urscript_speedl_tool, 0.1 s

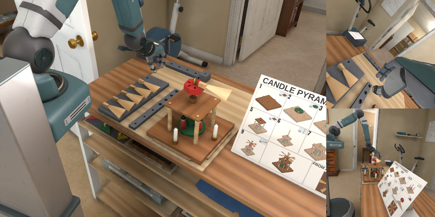R -29 662 1089, 12 99 10, 53 -15 84, 23, tips 15 28 124, 23 66 125, 6 65 125. Base. Camera 843, 0 63 78, 100 1 0

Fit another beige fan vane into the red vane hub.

speedl(in_tool([0.176, 0.042, 0.155, 0.14, 0.42, 0.20]), a=5)
rq_move(195)
set_thumb([0.000, 0.000, 0.000])
set_index([0.000, 0.000, 0.000])
set_middle([0.000, 0.000, 0.000])
set_base([0.000, 0.000, 0.00])
